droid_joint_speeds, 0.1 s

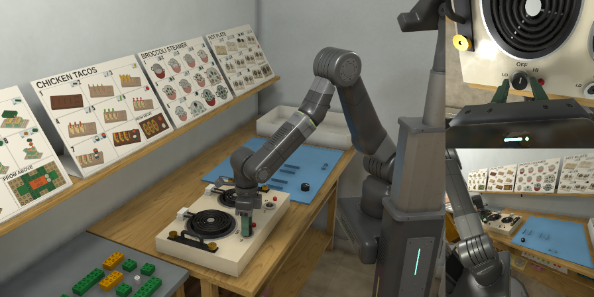R joints -114 42 85 0 53 40, -87 489 88, 0 -1 -100, 96 -29 0, 45. Torso joints 454. Base. Camera -1192 588 830, 92 -3 -39, -4 -100 -3

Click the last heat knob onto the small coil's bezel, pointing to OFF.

[0.00, -0.06, -0.03, 0.00, 0.09, 0.00, 0.59, 0.000, 0.000, 0.000, 0.00]
